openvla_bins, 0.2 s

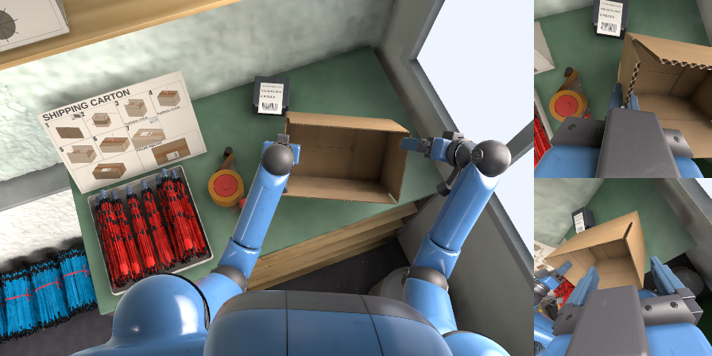R 391 -75 1171, -30 -16 94, 93 17 33, 94. L 45 -86 1312, 9 -20 98, 99 13 -6, 7. Base. Camera 1416, 0 -37 -93

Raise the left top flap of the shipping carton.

128 128 128 128 128 128 255 130 116 136 91 123 132 0 128 128 128
